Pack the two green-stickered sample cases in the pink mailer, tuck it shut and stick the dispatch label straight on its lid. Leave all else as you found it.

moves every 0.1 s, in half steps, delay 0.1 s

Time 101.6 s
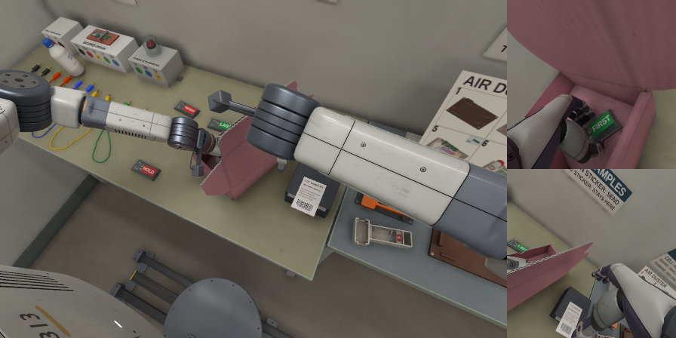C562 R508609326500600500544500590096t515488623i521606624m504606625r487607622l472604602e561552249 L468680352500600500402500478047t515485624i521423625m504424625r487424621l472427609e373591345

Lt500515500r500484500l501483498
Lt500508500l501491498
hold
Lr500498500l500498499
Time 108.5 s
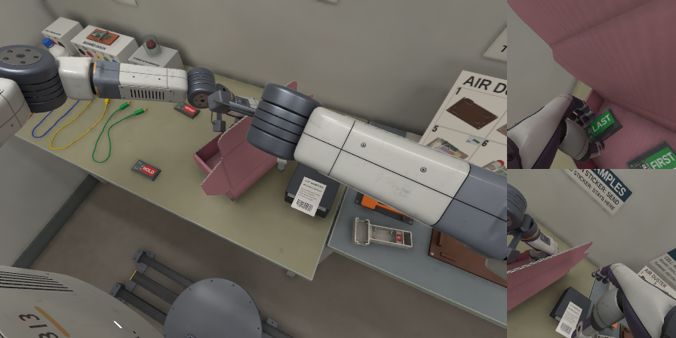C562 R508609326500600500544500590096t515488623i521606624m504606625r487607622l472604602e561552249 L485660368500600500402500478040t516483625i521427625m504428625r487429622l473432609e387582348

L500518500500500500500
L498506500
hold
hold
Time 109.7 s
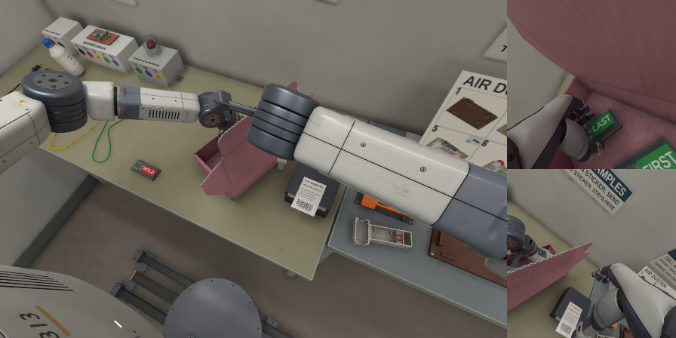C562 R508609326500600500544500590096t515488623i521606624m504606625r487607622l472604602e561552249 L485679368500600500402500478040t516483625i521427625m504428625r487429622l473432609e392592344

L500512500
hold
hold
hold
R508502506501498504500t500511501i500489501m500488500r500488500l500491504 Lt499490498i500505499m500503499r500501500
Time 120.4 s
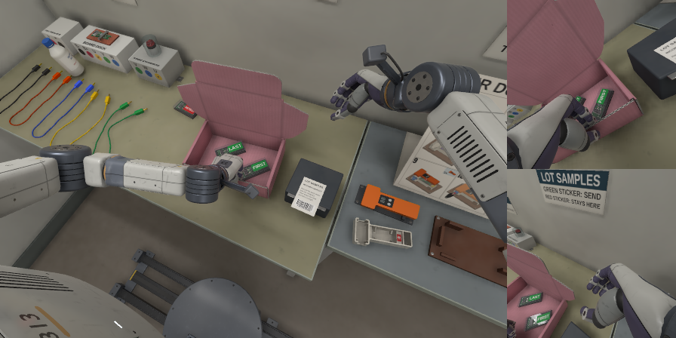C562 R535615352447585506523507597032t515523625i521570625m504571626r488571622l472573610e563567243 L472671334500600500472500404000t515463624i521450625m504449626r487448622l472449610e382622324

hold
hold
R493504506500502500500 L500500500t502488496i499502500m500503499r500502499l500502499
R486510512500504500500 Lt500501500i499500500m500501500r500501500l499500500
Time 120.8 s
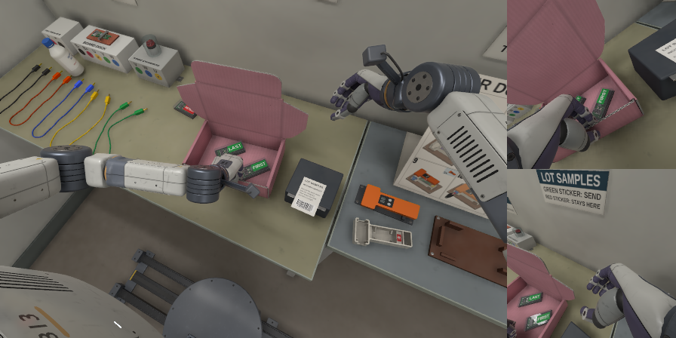C562 R535616352447585506524507597032t515523625i521570625m504571626r488571622l472573610e563568243 L472671334500600500473500404000t515463624i521450625m504449626r487448622l472448610e382622324

R473518525500506500500 L500498500t500502500i500498500m500498500r500498500l499498500
R461526534500506500500e487500532 L500496500t500504500i500496500m500496500r500495500l500497500
R455532534500506500500 L500488500t500509499i501488500m500488499r500489500l501487499
R460534529 L498474500t500515499i500483500m500484499r501483500l501478499
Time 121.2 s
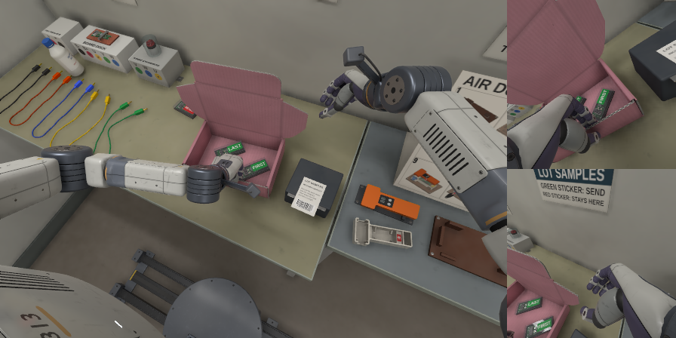C562 R528620358447585509527507596032t515523625i521570625m504571626r488571622l472573610e561568250 L472670334500600500474500403008t515468625i521445625m504444626r487443622l472444610e382622324

R471532517500504500500 L500448500t500509500i500485501r501487499l500483499e506484515
R483522508 L497428505m500491500r501491499e504476524
R494510500 L479424524499500494500r500497500e474472527
L458428546495502489500t500499500i500499500e439468528
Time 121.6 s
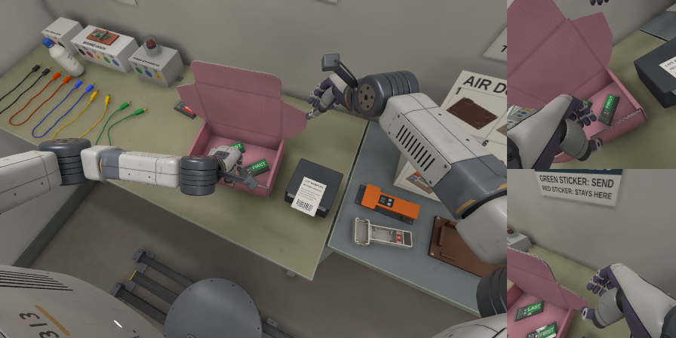C562 R524625361447584509529508595032t515523625i521570625m504571626r488571622l472573610e559570253 L470657336502600500474500403032t515478624i521431626m504430625r488429621l472427609e381618328

L441436562492504485500e414462526
L437444569492504483500e406458519
L433446572491502482500
L435446570492502483500
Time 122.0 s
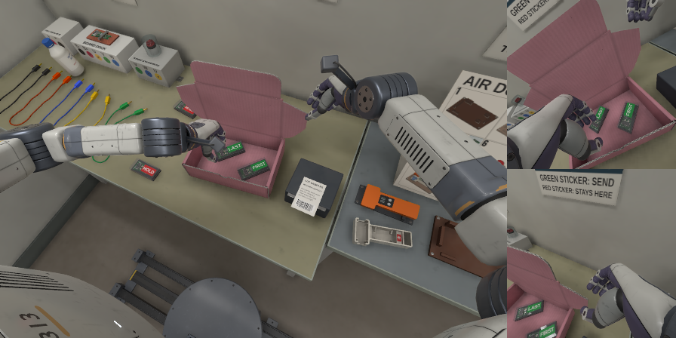C562 R523625361447585509529507595032t515523625i521570625m504571626r488571622l472573610e559570253 L458644350513599494472498404032t515477624i521430626m504429625r488429622l472427609e362610332

L436444565492504483500
L435442563492504485500
L433442562493502487500
L433442562493502487500e426442492
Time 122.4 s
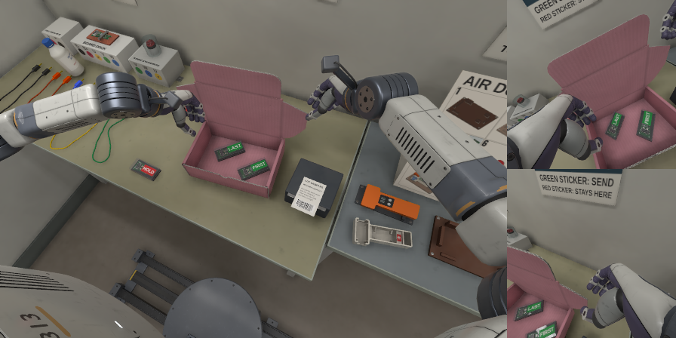C562 R523625361447584510529507595032t515523625i521570625m504571626r488571622l472573610e560570253 L445632363523597488469495405032t515477624i521430626m504429625r488429622l472427609e344600331

L437448569492502483500e433444488
L444456580491504482500
L453470592490504478500
L461484598490504476500
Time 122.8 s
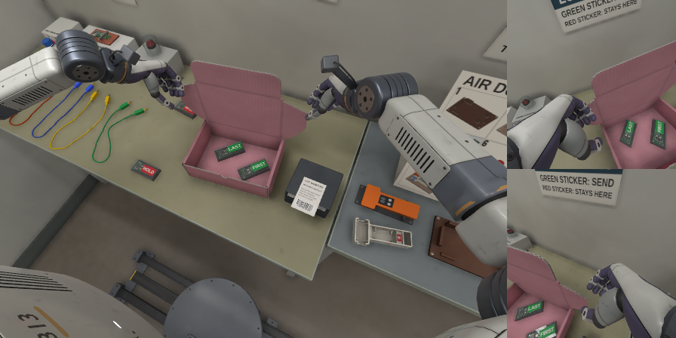C562 R523625360447585510529507595032t515523625i521570625m504571626r488571622l472573610e560570253 L434623379535592481466494406032t515477624i521430626m504429625r488429622l472427609e334590329

L471500592490504476500
L483510572491504480500
L497518538495502487500
R500500500 L508520508
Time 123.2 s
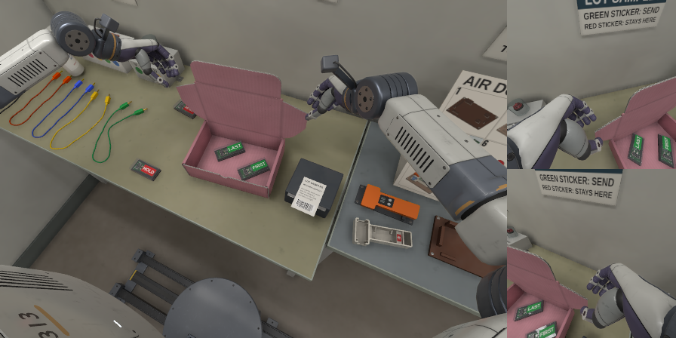C562 R523625361447585509529508595032t515523625i521570625m504571626r488571622l472573610e559570253 L430624394547584474462493408032t515477624i521430626m504429625r488429622l472427609e335591330

L509514496
hold
hold
hold
R496510507498498500500t500506500i500495500m500494500r500495500l500495500 L506510500499500502500t500495500i500505500m500505500r500506500l500505500
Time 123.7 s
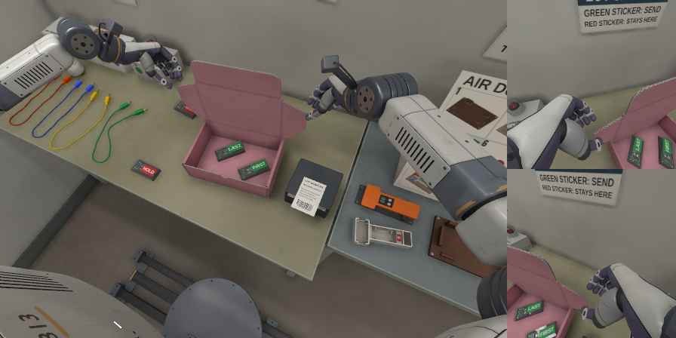C562 R523625361447585509529507595032t515523625i521570625m504571626r488571622l472573610e559570253 L431625393547584474463493408032t515477624i521430626m504429625r488429622l472427609e336592330

R489520515498496500500 L512522499497500503500
R479534515498496500500t500506500i500495500m500494500r500494500l500495500 L519536495t500495500i500506500m500505500r500506500l500505500
R476540512t500505500i500494500m500494500r500494500l500494500 L523542492t500496500i500506500m500505500r500506500l500505500
R475538506t500505500i500495500m500494500r500494500l500494500 L520538491t500496500i500506500m500505500r500506500l500505500
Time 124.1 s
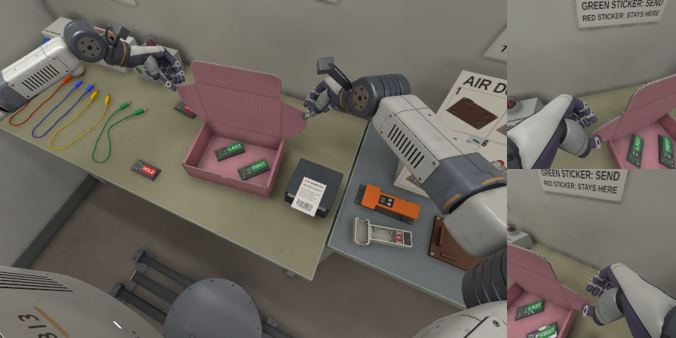C562 R520630363447584507527509596020t515530625i521565626m504564626r488565622l472568610e557573257 L434631393546585473463491408021t515472624i521436626m504435625r488435622l472432609e338595330

R482530502t500505500i500494500m500494500r500494500l501494500 L517526492t500496500i500506500m500505500r500506500l500505500
R490516500t500505500i500494500m500494500r500494500l501494500 L509514494t500496500i500506500m500505500r500506500l500505500
Rt500505500i500494500m500494500r500494500l500494500 Lt500496500i500506500m500505500r500506500l500505500
Rt500505500i500494500m500494500r500494500l500494500 Lt500496500i500506500m500505500r500506500l500505500
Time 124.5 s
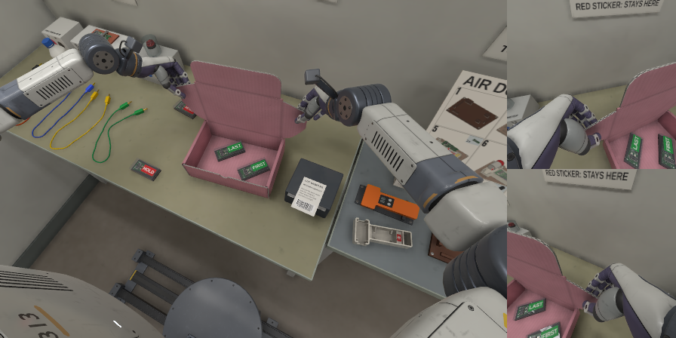C562 R517635364447584507527509596007t515535625i521558626m504557626r488558622l473560610e556575258 L437636391546584473463491408010t515467624i521443626m504441626r487443622l472439609e340597330

Rt500505500i500494500m500494500r500494500l500494499 Lt500495500i500506500m500506500r500505499l500505500
Rt500503499m500498499r500495500l500495499 Lt500495500m500506500l500505500
Rt501507497i500497498m500498498r500495499l500495500 Lt500495500i500502499l500505500
R500500498498504500500t501512495i499496497r500498499 L500500498498496500500t500496498i500504498m500500499r500505500l500507500
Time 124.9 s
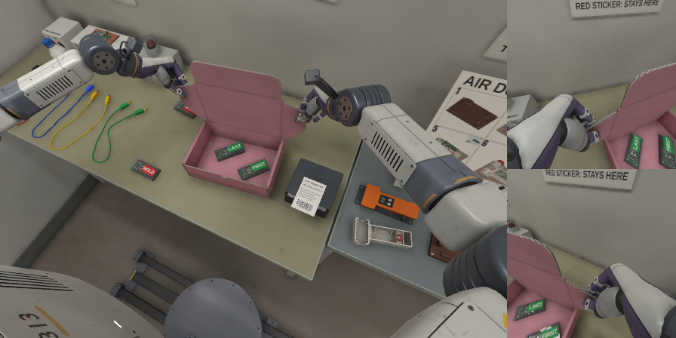C562 R517635364447584507527509596001t515537625i521553626m504553626r487552622l472553609e556575258 L437635391546584473463491408001t515464625i521448626m504447626r487448622l472445609e340597330

R497500497498508500500t502516494i499495497m500497498r500497499 L499500496498492500500t501491496i499507497m500501498
R498498492499516502500t501515495 L498500490498484500500t501487495i499509497m500502498r501502499
R497498486497524503500t501513496r501497499e510478489 L497500486496476501500r501503499
R494498483494532501500 L496498483494468501500
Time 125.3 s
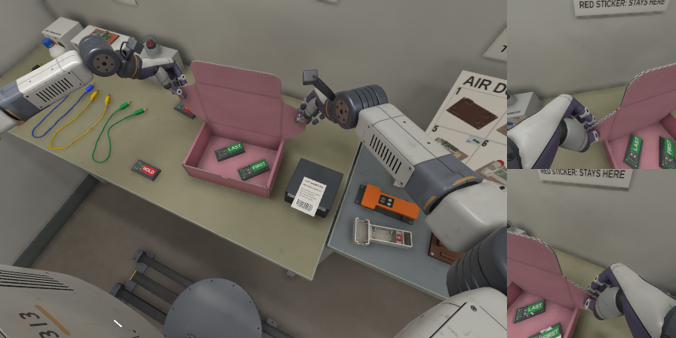C562 R517636363447584510535510593000t515539624i520553625m504553625r487551622l472550610e557573257 L436636390548584476471490405000t515463624i521449626m504448625r487450622l472451609e338597329

R491500482494536501500r501496498 L497500480494464501500r500502499
R487500483495538503500 L497500480494462500500r500504498
R486500485495540505500 L499500480494462500500
R486500485495540505500 L503500479494462500500e505512497
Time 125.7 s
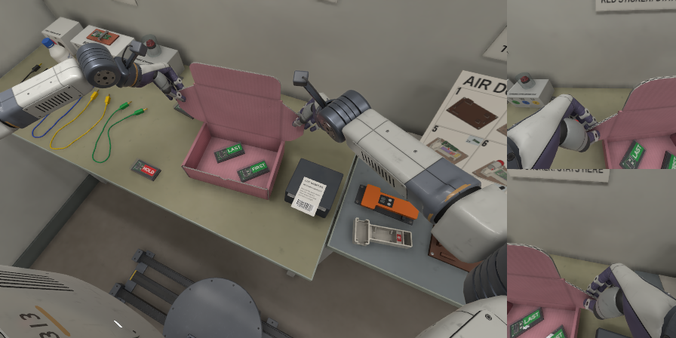C562 R515636359450584520557514581000t514538625i520552625m504553625r487552623l472550610e558572255 L436635387553584486496486401000t515463624i521450625m504448625r487449622l472451609e337600327

R484500485497540505500 L505500478493462498500
R482500486498540507500 L506502476495460497500
R480500486498540507500e492512510 L508502475495460495500
R478502487500538506500 L508502475495462495500
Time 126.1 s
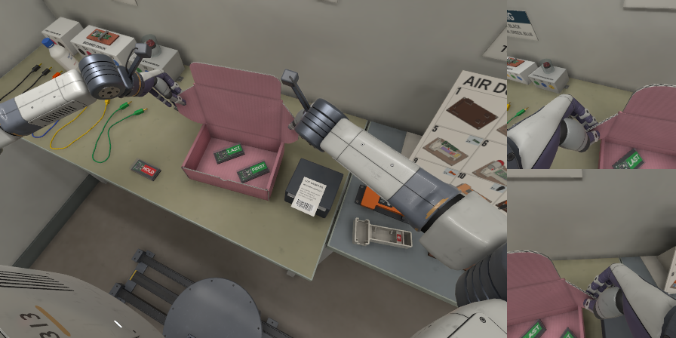C562 R513635357455583533577518561000t514538624i520553625m504553625r487552622l472550610e557575256 L436635383556583499523483404000t515463624i521449626m504448625r486449622l472451609e339604326

R476502487501538506500 L509504477497462495500
R476504485502540508500 L510504475499462494500
R476504487504538507500 L512506474498462492500
R476506487506538509500e481522521 L512506474500462490500
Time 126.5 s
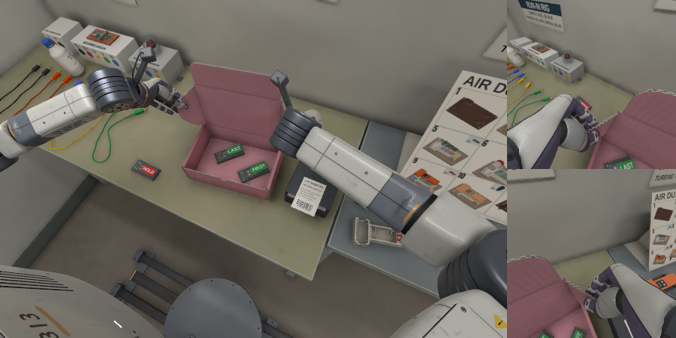C562 R509636354462581546590520539000t515539625i520553625m504553625r487551622l472550610e554580259 L437636379558581513548480414000t515463624i521449626m504448624r487450622l472451609e345610324

R474508488506538509500 L514508474501462489500
R474508486508538508500 L514510474503464489500e536534489
R472510486510536508500e471548515 L514512474503464487500e536534487
R472512486515536509500e467570506 L516512473507466486500
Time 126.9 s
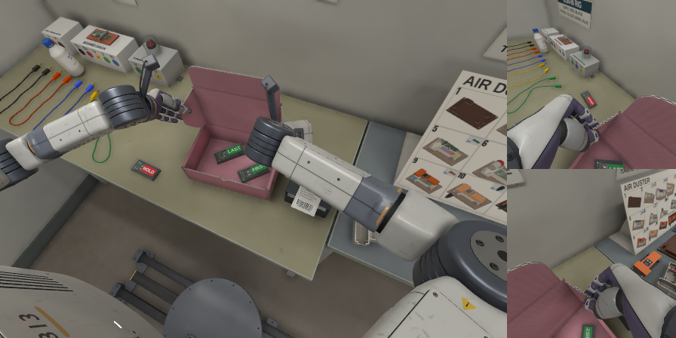C562 R505636352473576559596523514000t515538625i520553625m504553625r487551622l472550610e550586262 L439636374558576530567477430000t515464624i521449626m504448624r487450622l472451609e352617322

R472514486516534508500e460582498 L516514473509466485500
R473518484520530505500e459582492 L514518472513470484500
R475522483523526502500e461578483 L512522472517476484500e521544453
R478530477529516499500e469580465 L505530470525486484500e503552429
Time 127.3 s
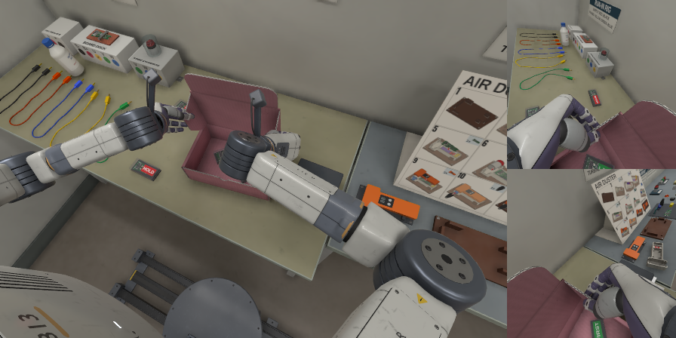C562 R501638349487567573597525495001t515538625i520554625m504554625r487551622l472550610e542602261 L441638369555567550580475445001t515464624i521449626m504448624r487450622l472451609e358625315

R483536471534504496500e473580443 L499536469531496484500e482550412
R486540470537498491500e475582426 L494542468535502485500e470544402
R489542472536496489500e467584417 L493544473536504487500e470536402
R493540479532492488500e467572417 L495540481533508490500e473524416
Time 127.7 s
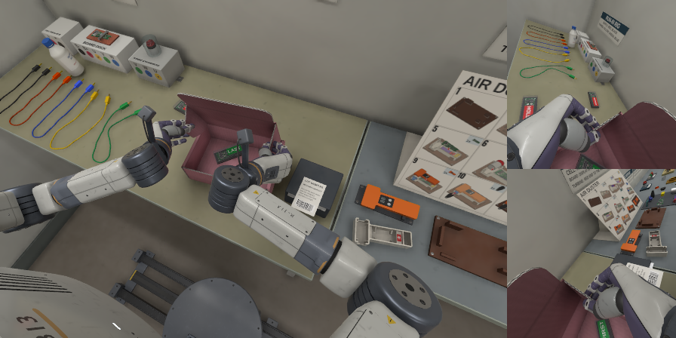C562 R498643344494548588598520496001t515538625i520554625m504554625r487551622l472550610e536618248 L439643363559547566580480443001t515464624i521449626m504448624r487450622l472451609e353634297

R494536485526490489500t500514495i500494498r501497499e471558423 L495538487528510495500e475514432
R496526491517492492500e475540442 L498528492518510498500e482508453
R497520495509494496500e482526461 L501522496510508498500e490504469
R498512499506496499500e490514478
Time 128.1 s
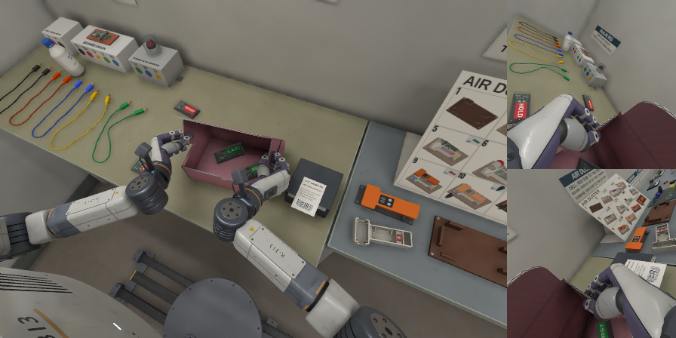C562 R497648340493534594599512503001t515538624i521554626m504554625r487551622l472550610e531627236 L438648360563534570577488437001t515464624i521449626m504448624r487450622l472451609e349636286

L507510502501502498500
hold
R497506505
L505508503498504500500
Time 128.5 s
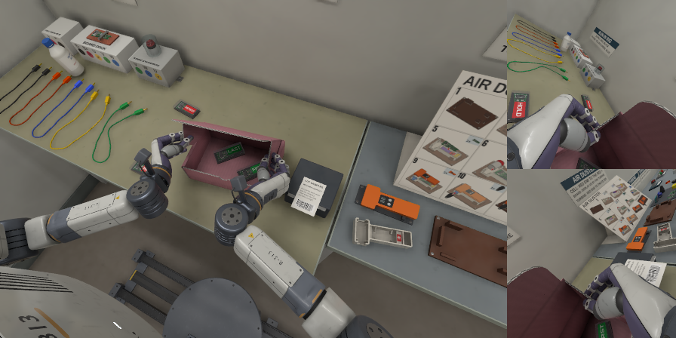C562 R497649340493532595599511503001t515538624i521554626m504554625r488552622l472550610e531628235 L438648360563531571577489437001t515464624i521449626m504448624r487450622l472451609e350636285

Rt500511496i500495498m500497499r500498499
Rt500504499i500498500m500499500r500499500 L505508503499500502500e510506491
R497504503t500499500i500501500m500501500r500501500l500501500e493506487 L507506502499494502500e524512480
R498504500t500497500i500503500m500503500r500503500l500504500e487510483 L509506502501490504500e531516476
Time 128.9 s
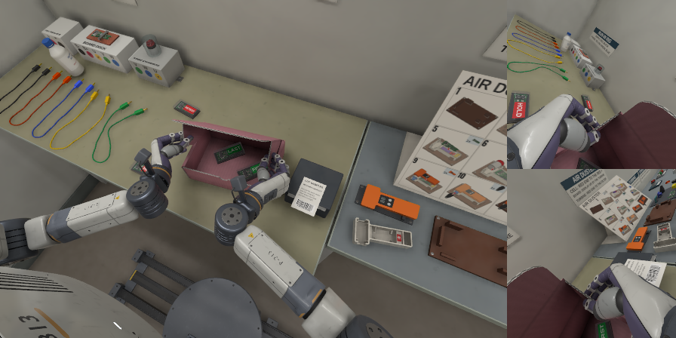C562 R497649340493532595599511503002t515537625i521555626m504554625r487552622l472550610e530628234 L437648360562532572577490438001t515464624i521449626m504448624r487450622l472451609e352637283

R497504497t500495500i500505500m500505500r500505500l500505500e487512481 L507508502501492504500e530514478
R495500489t500485499i500517499m500517500r500519500l500517500e487514474 L507508502499496502500i499507498r501504498
R492494477498498500500t500488500i500517499m501517500r500519499l500516500e485518463
R488482460497494495500i500510500m501511500r501515498e485518448
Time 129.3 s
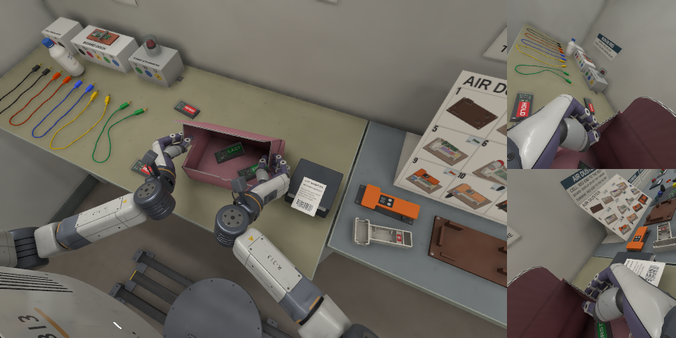C562 R496648338492532594599512505022t515528624i521565625m503565626r487564622l472561610e527631229 L438648360557533575581491442000t515464624i521449626m504448624r487451621l472451609e356639280

R487470450493490489500t500498500i500502500m500502500r500504499l500508499e487514437
R487462458491484482500i500498500r500499500e498504449
R490460476488480476500l500503500
R490460486487476472500m500499500
